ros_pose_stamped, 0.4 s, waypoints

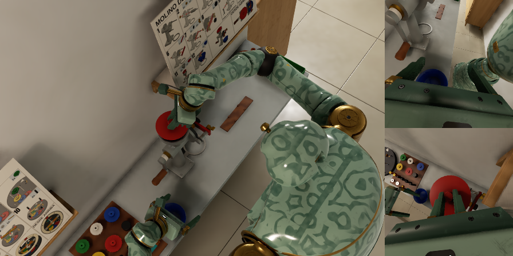R 519 17 1101, 37 32 -87, 64 -77 -1, 20. L 371 181 931, 0 -78 -62, -100 0 1, 110. Base. Camera -7 464 2315, 33 -34 -88, -79 -61 -7
right_pose: {position: {x: 0.5194, y: 0.0174, z: 1.1009}, orientation: {x: -0.912, y: -0.325, z: -0.234, w: 0.090}}
right_gripper: {position: 0.0199}
left_pose: {position: {x: 0.3707, y: 0.1809, z: 0.9313}, orientation: {x: 0.637, y: -0.636, z: 0.306, w: 0.310}}
left_gripper: {position: 0.1098}
base: {forward: 0.0000, left: 0.0000, turn_left: 0.000}

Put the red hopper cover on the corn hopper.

right_pose: {position: {x: 0.5184, y: 0.0175, z: 1.0927}, orientation: {x: -0.910, y: -0.327, z: -0.240, w: 0.084}}
right_gripper: {position: 0.0002}
left_pose: {position: {x: 0.3706, y: 0.1807, z: 0.9314}, orientation: {x: 0.637, y: -0.636, z: 0.306, w: 0.310}}
base: {forward: 0.0000, left: -0.0002, turn_left: 0.000}
